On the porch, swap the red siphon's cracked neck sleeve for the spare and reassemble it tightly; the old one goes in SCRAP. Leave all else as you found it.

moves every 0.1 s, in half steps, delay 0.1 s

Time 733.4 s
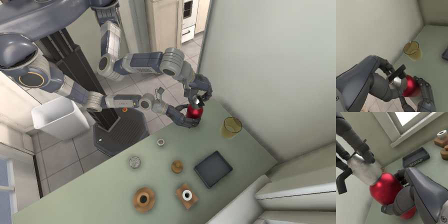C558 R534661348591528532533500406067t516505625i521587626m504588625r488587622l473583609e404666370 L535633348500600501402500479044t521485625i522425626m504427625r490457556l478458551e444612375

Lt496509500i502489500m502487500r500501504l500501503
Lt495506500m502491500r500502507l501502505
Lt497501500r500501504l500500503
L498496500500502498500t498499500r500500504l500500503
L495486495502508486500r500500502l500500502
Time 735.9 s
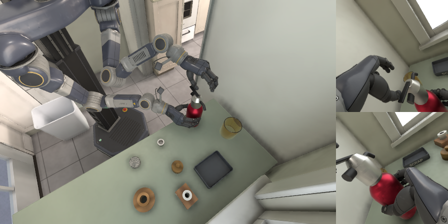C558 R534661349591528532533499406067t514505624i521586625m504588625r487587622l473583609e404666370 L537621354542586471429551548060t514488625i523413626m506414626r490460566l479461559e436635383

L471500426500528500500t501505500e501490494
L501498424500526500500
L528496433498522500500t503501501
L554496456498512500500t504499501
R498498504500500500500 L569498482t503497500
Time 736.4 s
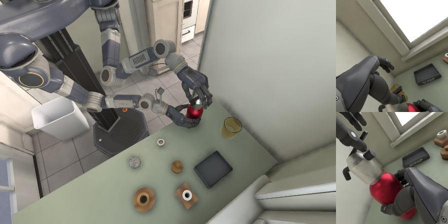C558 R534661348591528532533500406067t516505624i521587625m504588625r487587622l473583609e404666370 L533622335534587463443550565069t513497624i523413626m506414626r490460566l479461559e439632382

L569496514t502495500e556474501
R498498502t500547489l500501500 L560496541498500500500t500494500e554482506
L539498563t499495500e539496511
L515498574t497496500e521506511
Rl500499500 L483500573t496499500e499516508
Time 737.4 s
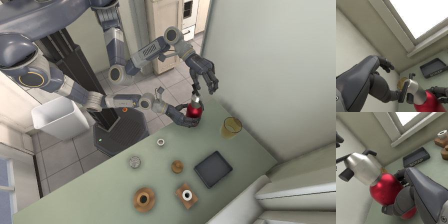C558 R534661349590528532533500406067t514505624i521586625m504588625r487587622l473583609e404666370 L537621353533586462444551565060t514488625i523413626m506414626r490460566l479461559e445633384

L463500435t501505500
L489498426e485484490
L520496430t503501500e510472485
L545496445e534470488
L566498474t502498500e551472494
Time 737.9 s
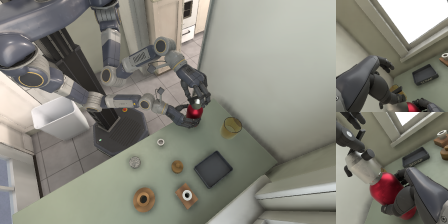C558 R534661348590528532533500406067t515505624i521587625m504588625r487587622l473583609e404666370 L531621336532587462444550566068t513496624i523413626m506414626r490460566l479461559e439632382

L572498501t501497500
L567496532
L552496555
L529498560
L508498553
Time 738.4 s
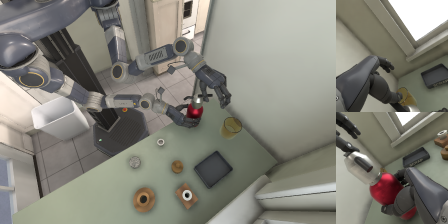C558 R534661349591528532533500406067t515505624i521587625m504588625r487587622l473583609e404666370 L549621338533587462444550566064t515493624i523413626m506414626r490460566l479461559e453627383

L495500540e504502502
L493498525502500500500
L497484506509500507500
L501472494516500516500
L491474491522494519500
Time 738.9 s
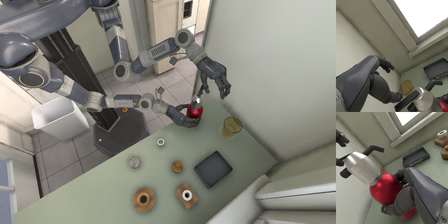C558 R534661349591528532533500406067t515505624i521587625m504588625r487587622l473583609e404666370 L550619347529589466442545568064t515492624i523413626m506414626r490460566l479461559e457623382

L478486497524488521500
L460496499523484523500
L448502500523484523500
L445506502521482523500
L453508505519478522500
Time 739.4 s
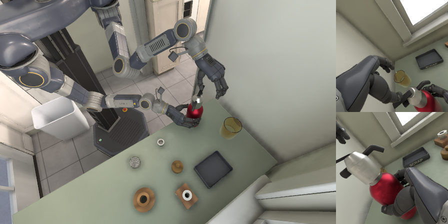C558 R534661349591528532533500406067t515505624i521587625m504588625r487587622l473583609e404666370 L542617347514598487428519567064t515492624i523413626m506414626r490460566l479461559e456617380

L471506507514474518500
L487504507511476511500e495488495
L495502505505486507500
L498498502
hold
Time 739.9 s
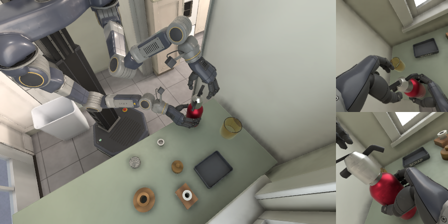C558 R534661349591528532533500406067t515505624i521587625m504588625r487587622l473583609e404666370 L534619348500600500415500553064t515492624i523413626m506414626r490460566l479461559e454614378

hold
L498516504500492500500
L499534506500486500500
L498546504500490500500
L498548502500494500500
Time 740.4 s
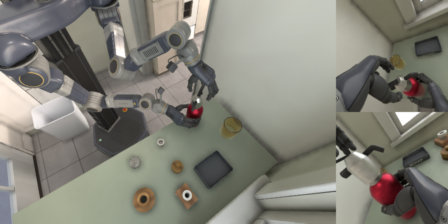C558 R534661349591528532533500406067t515505624i521587625m504588625r487587622l473583609e404666370 L535624349500600500412500547064t515492624i523413626m506414626r490460566l479461559e453617379

L498540502
L498528502
L498512502
hold
hold
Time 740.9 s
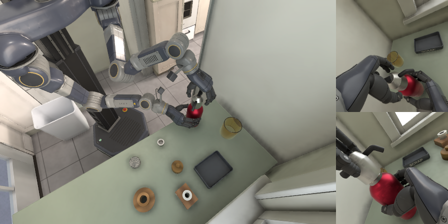C558 R534661349591528532533500406067t515505624i521587625m504588625r487587622l473583609e404666370 L535632349500600500411500545064t515492624i523413626m506414626r490460566l479461559e450623380

Lt500496500i500502500m501504500
Lt500495500i500503500m501505500
Li500503500m500505500
L498500500t500496500i500503500m500505500
Lt499496500i500504500m500505500
Lt499496500m500505500
Lt500496500i500504500m500506500
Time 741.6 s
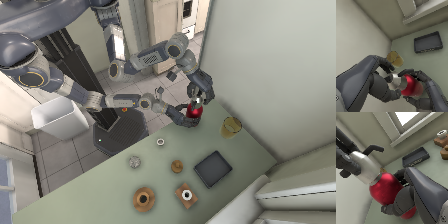C558 R534661349591528532533500406067t515505624i521587625m504588625r487587622l473583609e404666370 L535632349500600500411500545051t515486624i523418626m506422626r490460566l479461559e450623380

Lt500496500i500505500m500506500
Lt500501500i500505500m500506500
Li500506500m500500499
Li500506500
Li500506500
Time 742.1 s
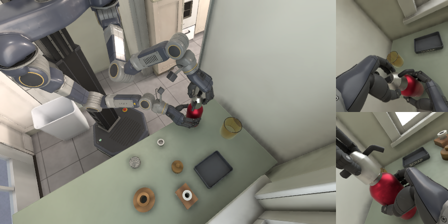C558 R534661349591528532533500406067t515505624i521587625m504588625r487587622l473583609e404666370 L535632349500600500411500545044t515485625i523425626m506427626r490460566l479461559e450623380

Lt501483497i500509498m500509498r500500499l500500499
Lt503466491i499517495m499517495r500500497l501500497
L498496502t505454483i497524492m499522491
L498480502r500500497l501499497
L498462502t505454482i497525492m499523491r500500497
L498452502r500500497l500500498e509462489
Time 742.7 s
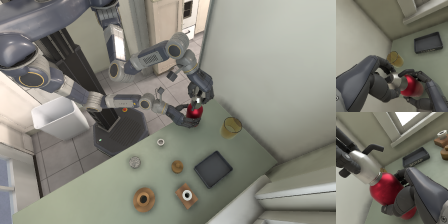C558 R534661349591528532533500406067t515505624i521587625m504588625r487587622l473583609e404666370 L535631349500600500411500545039t515482624i523428626m506429624r490460562l479461556e451622380

L495450495r500500497l500500498e507460489
L480456465500498500500m500520492l500499498
L465472435500496500500r500499498l500499498
L455504420500494500500
L455534420500492500500
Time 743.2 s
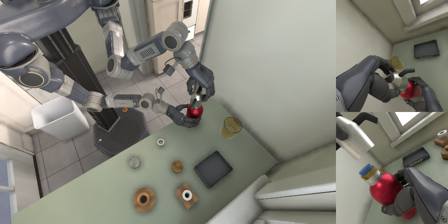C558 R534661349591528532533500406067t515505624i521587625m504588625r487587622l473583609e404666370 L531620341500600500410500544038t515482624i524428626m505431624r491460559l479460553e450614377

L464562433500494498500m501520492r499499498l500499499
L470580446498494498500
L473588455498494500500
L475588457500494500500r500498499l500499499e483530508
L480592465500496500500e485530510
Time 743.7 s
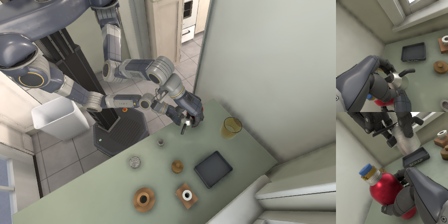C558 R534661348591528532533500406067t515505624i521587625m504588625r487587622l473583609e404666370 L521637323500600500407500538038t515482624i524428626m506431625r490459556l478459552e444622378

L485598476
L490598485498498500500
L493592491
L496570498500498500500
L496546500
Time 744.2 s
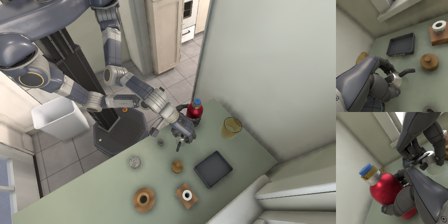C558 R534661348591528532533500406067t515505624i521587625m504588625r487587622l473583609e404665370 L518664316500600500407500536038t515482624i524428626m506431625r490457556l478458551e441632382

L498530500
L498522502
L500510502
hold
hold
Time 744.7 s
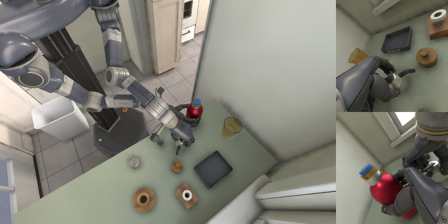C558 R534661349591528532533500406067t515505624i521587625m504588625r487587622l473583609e404665370 L518672316500600500406500535038t515482624i524428625m506431625r490457556l478458551e442634384

hold
L498500502
L498492502500502502500
L500490498500512500500
L505488493500524500500
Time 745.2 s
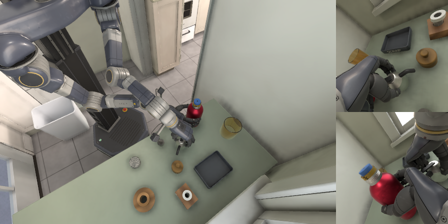C558 R535661348591528532533500406067t515505624i521587625m504588625r487587622l473583609e404665370 L518671316500600500407500537038t515482624i524428626m506431625r490457556l478458551e442634384

L507492489500530500500
L505500489500530500500
L503508494500520500500e506494497
L500510498
L498506500
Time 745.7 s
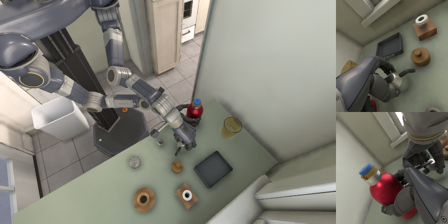C558 R534661349591528532533500406067t515505624i521587625m504588625r487587622l473583609e404666370 L520672313500600500417500556038t514482624i524428626m506431625r490457556l478458551e444633383

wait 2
Rt502536495i499479498m501489499r501494499 Lt504464489i497520494m500516494
Rt500513500i500493500m500496500r500498500 Lt501487498i499507499m500506498
Rt500499500i500501500m500501500r500501500l500501500 Lt500501500i500499500m500499500
Rt500498500i500502500m500502500r500502500l500503500 Lt500502500i500498500m500498500
Rt500498500i500503500m500504500r500504500l500503500 Lt500502499i500496500m500496500
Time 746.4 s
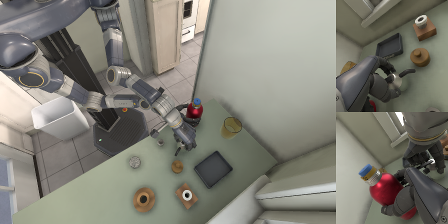C558 R534661349591528532533500406070t515503624i521587625m504588625r487588622l473583609e404666370 L520672313500600500417500556040t514484624i524428626m506431625r490457556l478458551e444633383

Rt500497500i500504500m500504500r500505500l501502500 Lt500503499i500496500m500496500
Rt501490499i500512500m500511500r500511500l500513496 Lt500508500i500489500m500488501r500502504l501502503
Rt501490499i500510500m500512500r500510500l499515495 Lm500488501r500501504l501503504
Rt500494500i500506500m500507500r500507500 Lt501504500m500491500r500502507l500501504
L498500502i499498500r500501506l500501502
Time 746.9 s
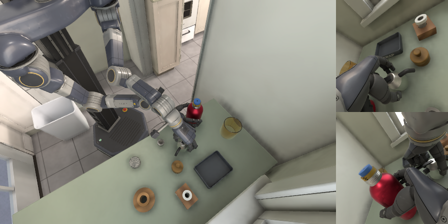C558 R534661348591528532533500406092t515493623i521600626m504600625r487599622l473597606e404666370 L520672313500600500417500556060t514492624i524416626m506418626r490459559l479460553e444633383

Rt500501501 L498496502t501499500r500500505l500500502
L498476502r500500505
L500450502r500500505l500500502
L501420506494498501500r500500502
R494498501 L501398512490494503500r500500499l500500502
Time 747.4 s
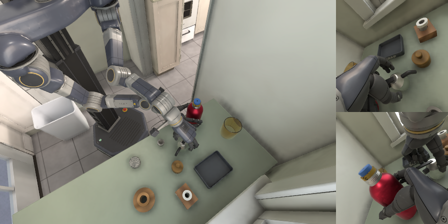C558 R534661348591528532533500406095t515492624i521601626m504602625r487602622l472601604e404666370 L520667313500600500417500556063t515492624i524414626m506415625r490460567l478460557e444631382

R478494495 L503392523483488504500
R459486487 L507394529475484507500e490470485
R439478475498496504500 L506396533473482509500
R426472461495490507500 L506398535473480509500
R429470449492484513500 L507410539471480509500l501501501
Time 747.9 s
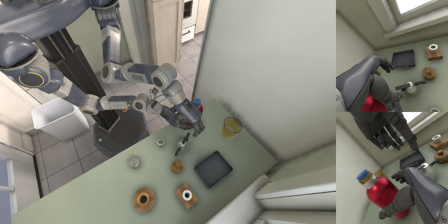C558 R526658345590529532534500406094t515492624i521601626m504602625r487602622l472601604e397668366 L521639318496598482411505546062t515492624i524414626m506415625r490460566l478460559e441624379

R440468445492478517500 L510428548471480507500
R452468444490474519500 L513458560471480509500
R460468447488472519500 L518484573471480509500
R462468447488472519500 L519506581471480509500e487526509
R462468447488474519500 L520518585471480509500e487526509
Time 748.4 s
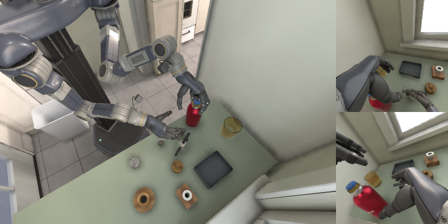C558 R510651330576546546552499415094t515492624i521601626m504602625r487602622l472601604e396669358 L524622332495589454404508525062t515492624i524414626m506415625r490460566l479461560e439623378

R467474456490478515500 L520522585471480509500e491526511
R474480467493482511500e549482482 L518520583471480509500e497526512
R486488482495490507500 L518520585471478509500e499524512
R495496495 L518522583471480507500e503520510
L516518572475484507500
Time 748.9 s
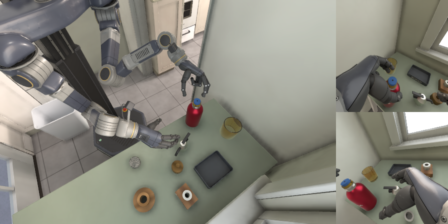C558 R502645319560558554567500426094t515492624i521601626m504602625r487602622l472601604e409665353 L530627354500571430400504504062t515492624i524414626m506415625r490460566l479461560e437630381

L512514556481486506500
L506506531490492503500
hold
hold
L498500500500500500500
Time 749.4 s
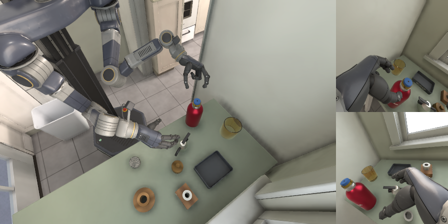C558 R502645319560559554567500426094t515492624i521601626m504602625r487602622l472601604e409665353 L534630365505560420400500493062t515492624i524414626m506415625r490460566l479461560e438633382

hold
Lt499502500i499497500m500505499
Lt500508501i497490501m499521490
Lt500515500i494484499m499535472
Lt500517499i493485498m500532458
Lt500512498m501518466
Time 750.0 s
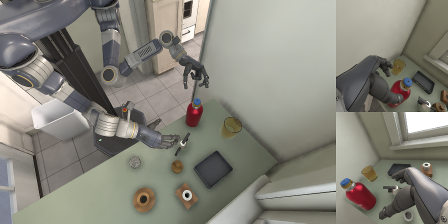C558 R502645319560559554567500426094t515492624i521601626m504602625r487602622l472601604e409665353 L533630365505560420400500493065t515500625i520403626m505438612r490460566l479461560e438633382

Lm501506483
Lm501502493
Lm500500495
Lm500500496
hold
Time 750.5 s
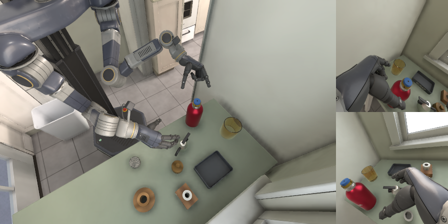C558 R502645319560559554567500426094t515492624i521601626m504602625r487602622l472601604e409665353 L533630365505560420400500493072t515512623i515395624m506456576r490460566l479461560e438633382

hold
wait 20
L500510484t500494501i500505501
L500520464t500484502i500516502
L502526446t500484501i500516501
L503526440498500500500t500487500i500512500
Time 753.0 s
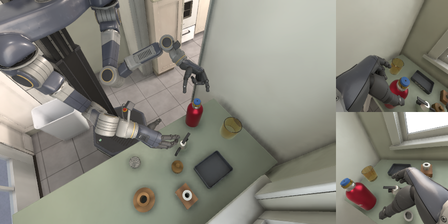C558 R502645319560559554567500426094t515492624i521601626m504602625r487602622l472601604e409665353 L534633360505560420400500494055t515502625i515406626m506456574r490460566l479461560e436634383

L502516452t500489500i500511500
L500506468t500495500i500504500
L500500486t500489500i500510500m500500498r500500498l500500499
L498498498t500499500i500501500m500500499r499500500l500499500
Lt500492499i500509499m500500499r500500499l500500499
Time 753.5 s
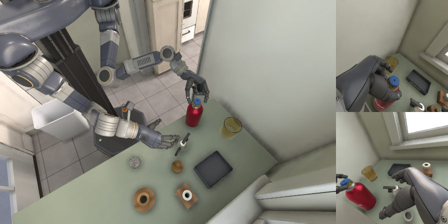C558 R502645319560559554567500426094t515492624i521601626m504602625r487602622l472601604e409665353 L535637350505560420400500494032t515486625i515421626m506456573r490460565l479461559e433634383

Lt500501500i500499500m500500501r500500501l500500501
Lt500498500i500503500
Lt500496500i500504500
hold
Lt500496500i500505500
Lt500496500i500504500
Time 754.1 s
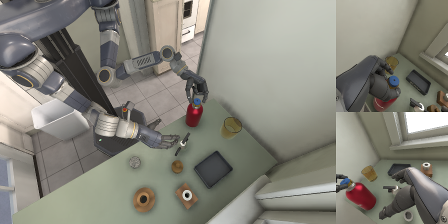C558 R502645319560559554567500426094t515492624i521601626m504602625r487602622l472601604e409665353 L535636350505560420400500494024t515481624i516427625m506456574r490460566l478461560e433634383

Lt500496500i500504500
Lt500496500i500504500
Lt500496500i500504500
Lt500496500i500504500
Lt499500500i499500500
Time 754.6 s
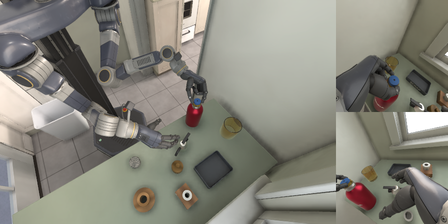C558 R502645319560559554567500426094t515492624i521601626m504602625r487602622l472601604e409665353 L535636350505560420400500494016t515476624i516432625m506456574r490460566l478461560e433634383

Lt500493498i500507498m500500499r500500499l500500499
Lt501486497i502514496m500500497r500500497l501500497
L498496502t502481495i503518494
L498482502m500500497r500500497l501499497e505482491
L498464502t501481495i502519494m500500497r500500497l501500497
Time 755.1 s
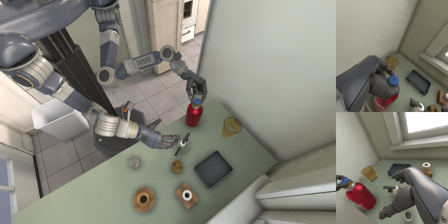C558 R502645319560559554567500426094t515492624i521601626m504602625r487602622l472601604e409665353 L534636350505560420400500493013t515474624i516435625m506456571r490460564l479461557e433634383

L500442502m500500497r500500497l500500498
L500422502t502480494m500500497r500500497l500500498
L500410502i503519494m500500497r500500497l500500498
L498404502t502479493i503520493m500500497l500499498
L498400504t502480494m500500497r500499498l500499498e524434481
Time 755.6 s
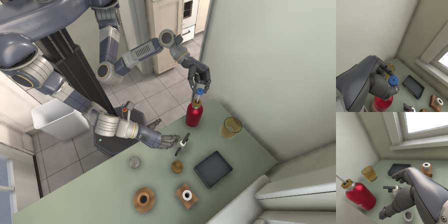C558 R502645319560558554567500426094t515492624i521601626m504602625r487602622l472601604e409665353 L535617350505560420400500493013t515473624i515435625m506456566r490460559l479460553e437624378

R502498504 L500400504e526430483
R512490514 L499402506m500499498r500499498l500499499e531434490
R527482527 L502408514e531440494
R543470543 L510438548e538452501
R556464553 L517472581r499498499l500499499e544470505
